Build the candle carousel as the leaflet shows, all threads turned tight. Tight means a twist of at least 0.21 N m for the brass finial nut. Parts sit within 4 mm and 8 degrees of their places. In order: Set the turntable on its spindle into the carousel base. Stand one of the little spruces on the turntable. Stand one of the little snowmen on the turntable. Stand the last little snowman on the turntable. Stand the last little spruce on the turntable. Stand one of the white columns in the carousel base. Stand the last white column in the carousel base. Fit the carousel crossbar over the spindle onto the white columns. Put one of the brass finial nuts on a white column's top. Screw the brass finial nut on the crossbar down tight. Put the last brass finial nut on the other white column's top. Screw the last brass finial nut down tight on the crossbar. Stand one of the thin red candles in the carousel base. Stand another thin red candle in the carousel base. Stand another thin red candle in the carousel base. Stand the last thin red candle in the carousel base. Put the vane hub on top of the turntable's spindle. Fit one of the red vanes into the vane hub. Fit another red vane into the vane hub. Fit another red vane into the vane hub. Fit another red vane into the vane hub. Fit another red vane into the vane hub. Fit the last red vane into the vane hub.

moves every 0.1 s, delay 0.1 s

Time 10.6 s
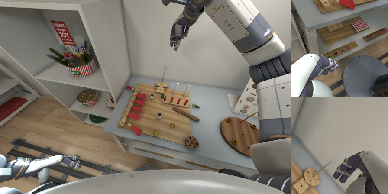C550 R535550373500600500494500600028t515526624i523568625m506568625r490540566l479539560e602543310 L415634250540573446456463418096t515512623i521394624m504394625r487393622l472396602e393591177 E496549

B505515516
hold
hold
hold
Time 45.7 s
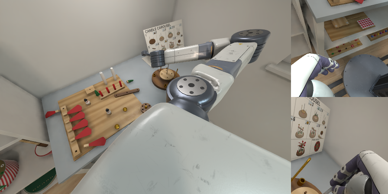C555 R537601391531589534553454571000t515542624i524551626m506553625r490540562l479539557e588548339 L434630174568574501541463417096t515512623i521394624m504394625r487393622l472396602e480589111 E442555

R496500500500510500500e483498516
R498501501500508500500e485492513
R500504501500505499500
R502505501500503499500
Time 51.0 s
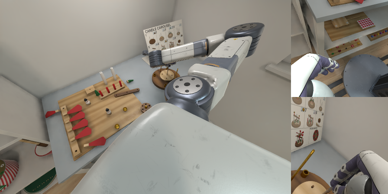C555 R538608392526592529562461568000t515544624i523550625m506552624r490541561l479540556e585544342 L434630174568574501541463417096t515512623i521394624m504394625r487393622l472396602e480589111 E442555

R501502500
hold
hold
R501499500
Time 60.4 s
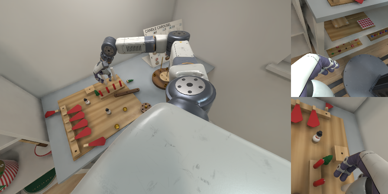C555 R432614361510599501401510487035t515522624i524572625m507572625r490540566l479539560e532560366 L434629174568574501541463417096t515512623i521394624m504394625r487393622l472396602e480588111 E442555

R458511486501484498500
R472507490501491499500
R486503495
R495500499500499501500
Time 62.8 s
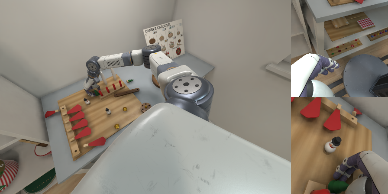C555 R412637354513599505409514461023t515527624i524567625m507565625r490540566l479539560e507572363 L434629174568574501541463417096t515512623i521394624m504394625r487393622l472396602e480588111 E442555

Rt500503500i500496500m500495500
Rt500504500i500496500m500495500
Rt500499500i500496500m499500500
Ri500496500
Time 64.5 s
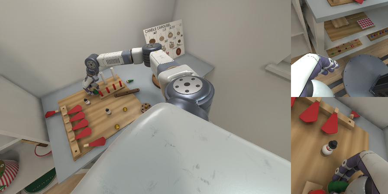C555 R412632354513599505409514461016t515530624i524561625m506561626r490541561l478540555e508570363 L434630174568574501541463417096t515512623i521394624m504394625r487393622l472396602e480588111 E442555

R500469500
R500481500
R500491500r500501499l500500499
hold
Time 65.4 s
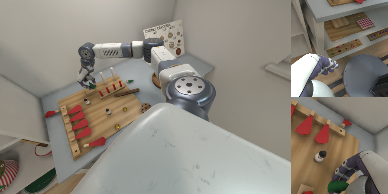C555 R412619354513599505409514461016t515530624i524561625m506561626r490542559l478540554e509565364 L434630174568574501541463417096t515512623i521394624m504394625r487393622l472396602e480589111 E442555

R500483500e500481500 L500482500e500482500
R500478500e500478500 L500477500e500479500
R500473500e500476500 L500473500e500476499
R500472500e500475500 L500472500e499476499
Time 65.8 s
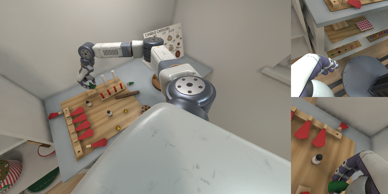C555 R412618354513599505409514461016t515530624i524561625m506561626r490542559l478540554e508566364 L434629174568574501541463417096t515512623i521394624m504394625r487393622l472396602e480590111 E442555

R501476500e501477500 L500475500e500478500
R500478500e500477500 L500478500e500478500
R500479500e500478500 L500479500e500478500
R500478500e500478500 L500478500e500478500
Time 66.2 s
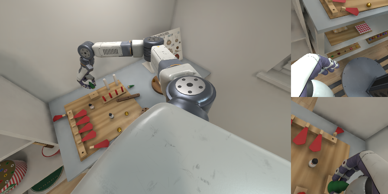C555 R412617354513599505409514461016t515530624i524561625m506561626r490542559l478540554e508564365 L434628174568574501541463417096t515512623i521394624m504394625r487393622l472396602e480588111 E442555

R500477500e500478500 L500477500e500477500
R500477500e500478500 L500478500e500477500
R500478500e500478500 L500479500e500478500
R500479500e500478500 L500479500e500478500
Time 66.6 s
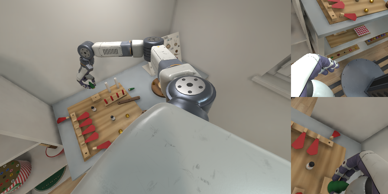C555 R412617354513599505409514461016t515530624i524561625m506561626r490542559l478540554e508565365 L434628174568574501541463417096t515512623i521394624m504394625r487393622l472396602e480589111 E442555

R500478500e500478500 L500478500e500478500
R500478500e500478500 L500478500e500478500
R500478500e500478500 L500478500e500478500
R500479500e500478500 L500478500e500478500
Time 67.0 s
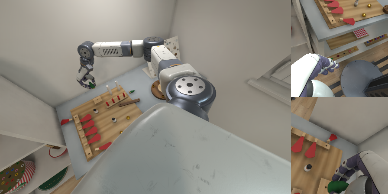C555 R412617354513599505409514461016t515530624i524561625m506561626r490542559l478540554e509565365 L434628174568574501541463417096t515512623i521394624m504394625r487393622l472396602e480589111 E442555

R500480500e500479500 L500480500e500478500
R500483500e500480500 L500483500e501479500
R500489500e500485500 L500489500e501484501
hold
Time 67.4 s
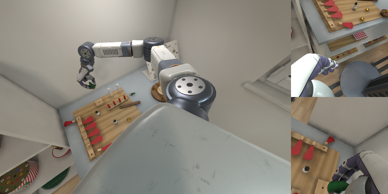C555 R412618354513599505409514461016t515530624i524561625m506561626r490542559l478540554e509565365 L434629174568574501541463417096t515512623i521394624m504394625r487393622l472396602e480589111 E442555

hold
L500500500
Rt499506499i500499500m500495498
hold
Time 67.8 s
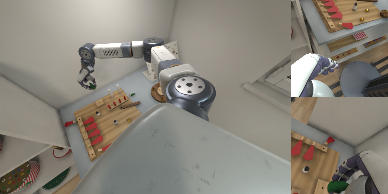C555 R412619354513599505409514461016t515530624i524561625m506561626r490542559l478540554e509565364 L434630174568574501541463417096t515512623i521394624m504394625r487393622l472396602e480589111 E442555

hold
R503492501
R509485503500499500500
R523485509500496500500
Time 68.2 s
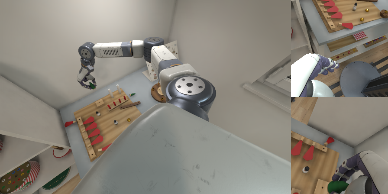C555 R413617354513599505409514461016t515530625i524561625m507561626r490542559l478540554e509565365 L434630174568574501541463417096t515512623i521394624m504394625r487393622l472396602e480589111 E442555

R538491514500493500500
R551497519499490500500
R559502521499487500500
R563504523499484500500
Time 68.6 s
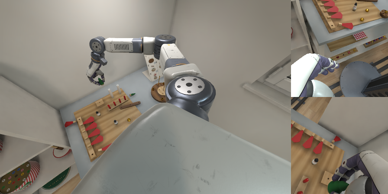C555 R430614360512599506414513451016t515530625i524561625m507561626r490542559l478540554e522563366 L434630174568574501541463417096t515512623i521394624m504394625r487393622l472396602e480589111 E442555

R564506523499481500500
R563507522499480500500
R563509522499479500500
R562509523499478500500
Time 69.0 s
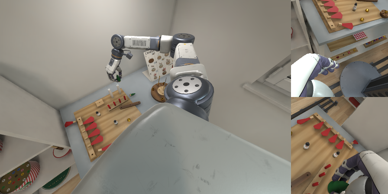C555 R456617370509599509430512430016t515530625i524561625m507561626r490542559l478540554e542561365 L434630174568574501541463417096t515512623i521394624m504394625r487393622l472396602e480589111 E442555

R562510523499477500500t501505499
R562511523499477500500
R562512523499477499500
R562513523499477499500
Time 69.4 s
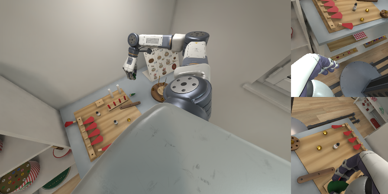C555 R481621379505599510456511411016t515530625i524561625m507561626r490542559l478540554e555558361 L434630174568574501541463417096t515512623i521394624m504394625r487393622l472396602e480589111 E442555

R561513522499478500500
R562515523499480500500
R561516522500482499500
R560517522500483499500
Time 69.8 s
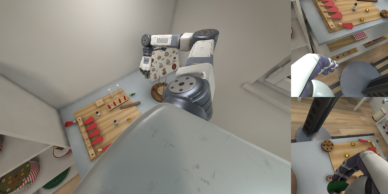C555 R510628390502600510487510401016t515530625i524561625m507561626r490542559l478540554e564554358 L434630174568574501541463417096t515512623i521394624m504394625r487393622l472396602e480589111 E442555

R557518521500485499500
R547519517500490499500
R535520513500493499500
R519525507500496500500
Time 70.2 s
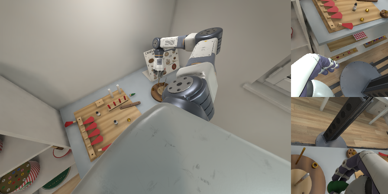C555 R529635397501600510502510400016t515530625i524561625m507561626r490542559l478540554e566553357 L434630174568574501541463417096t515512623i521394624m504394625r487393622l472396602e480589111 E442555

R507530503500498500500
R501534501
R500536500
R500537500e484515507
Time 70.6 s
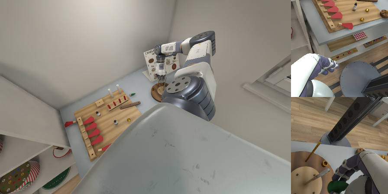C555 R532647398501600509505509401016t515530625i524561625m507561626r490542559l478540554e563557358 L434630174568574501541463417096t515512623i521394624m504394625r487393622l472396602e480589111 E442555

R500537500
R499536500
R500536499
R500531500
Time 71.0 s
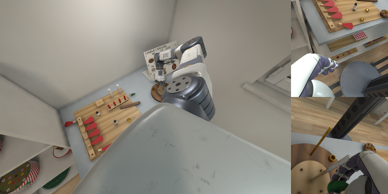C555 R532663398501600509505509401016t515530625i524561625m507561626r490542559l478540554e556564360 L434630174568574501541463417096t515512623i521394624m504394625r487393622l472396602e480589111 E442555

R500525500
R500514500
hold
hold
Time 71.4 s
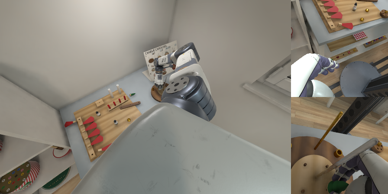C555 R532671398501600510505509401016t515530625i524561625m507561626r490542559l478540554e551571361 L434630174568574501541463417096t515512623i521394624m504394625r487393622l472396602e480589111 E442555

hold
hold
R500503501501500499500
R499506501502500498500
R499507500502500498500
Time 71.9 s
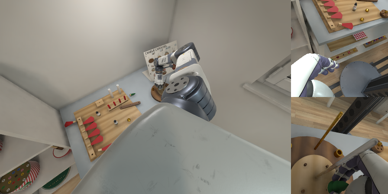C555 R532671398502599510505510401016t515530625i524561625m507561626r490542559l478540554e550571361 L434630174568574501541463417096t515512623i521394624m504394625r487393622l472396602e480589111 E442555

R500506500
R500506500
R500506500
R500507500
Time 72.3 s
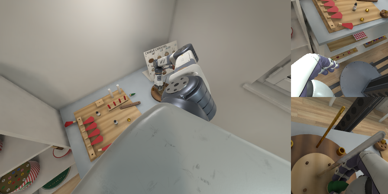C555 R532675398503599512505512401016t515530625i524561625m507561626r490542559l478540554e549573361 L434630174568574501541463417096t515512623i521394624m504394625r487393622l472396602e480589111 E442555

R500508500
hold
R500502500
hold
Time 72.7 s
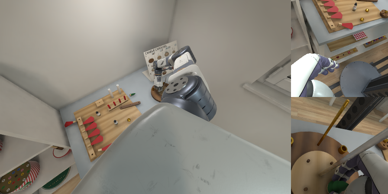C555 R532677398503599512505512401016t515530625i524561625m507561626r490542559l478540554e548575361 L434630174568574501541463417096t515512623i521394624m504394625r487393622l472396602e480589111 E442555

hold
Rt500503499m500497499
Rt501500500i500499500m500499500
Rt500498500i500502500m500502500
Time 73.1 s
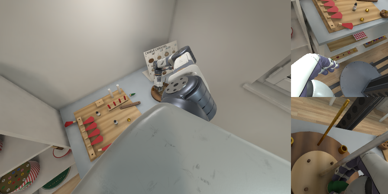C555 R532677398503599512505512401016t515530625i524561625m507561626r490542559l478540554e548575361 L434630174568574501541463417096t515512623i521394624m504394625r487393622l472396602e480589111 E442555

Rt500496500i500505500m500505500
Rt500494500i500508500m500509500r500500502l500500501
Rt500496500i500506500m500507500r500498503l501499503
Rt500498500i500503500r500499505l501499504
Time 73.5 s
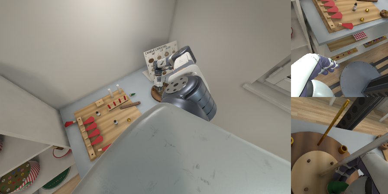C555 R532677398503599512505512401027t515525625i524567625m507567626r490542560l478540554e548575361 L434630174568574501541463417096t515512623i521394624m504394625r487393622l472396602e480589111 E442555

Rr500499504l501499504
R500494500t500501500r500500502l500500502
R500482500r500500502l500500502
R501471500
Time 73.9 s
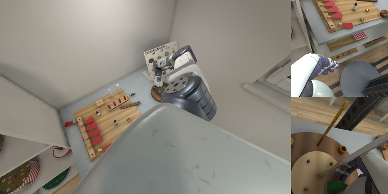C555 R532675398503599512505512401030t515524625i524569625m507569626r490540565l479539559e548574361 L434630174568574501541463417096t515512623i521394624m504394625r487393622l472396602e480589111 E442555

R501465500
R500462500
R500461500
R500461500
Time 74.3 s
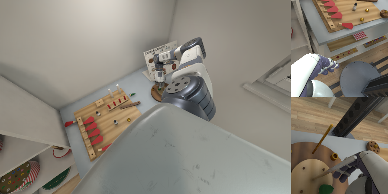C555 R532661398503599512505512401029t516525625i524569625m507569626r490540566l479539560e555565360 L434630174568574501541463417096t515512623i521394624m504394625r487393622l472396602e480589111 E442555

R500461500
R500461500t499496500i500504500m500503500
R499462500
R495468496499502500500
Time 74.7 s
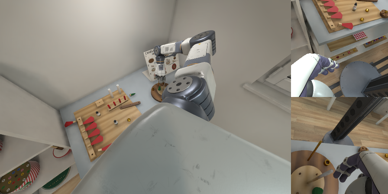C555 R532645398503599512505512401032t515523625i524571625m507571626r490540566l479539560e563557358 L434630174568574501541463417096t515512623i521394624m504394625r487393622l472396602e480589111 E442555

R487479489499504500500
R475493479499508500500
R463505468499513500500
R454513460499520500500
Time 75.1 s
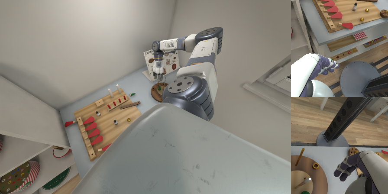C555 R525638392504599511497511401036t515521625i524573625m507572626r490540566l479539560e566553357 L434630174568574501541463417096t515512623i521394624m504394625r487393622l472396602e480589111 E442555

R451517457498525501500
R449520455498529502500
R449521456498531502500
R450522455498534503500
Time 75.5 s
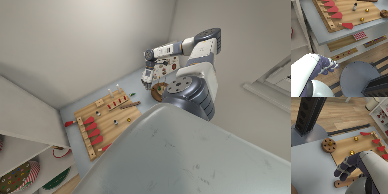C555 R505645374507600507462509408036t515521625i524573625m507572626r490540566l479539560e566554357 L434630174568574501541463417096t515512623i521394624m504394625r487393622l472396602e480589111 E442555

R450521455499536503500
R452520457499535503500
R455518461499532503500
R460517466500529503500e487510506
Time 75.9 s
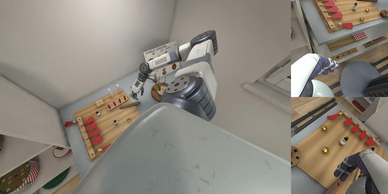C555 R485653356506600502423506437036t515521625i524573625m507572626r490540566l479539560e564557358 L434630174568574501541463417096t515512623i521394624m504394625r487393622l472396602e480589111 E442555

R466514470500524503500
R471510476501519503500
R476509477500517502500
R476508477500516501500
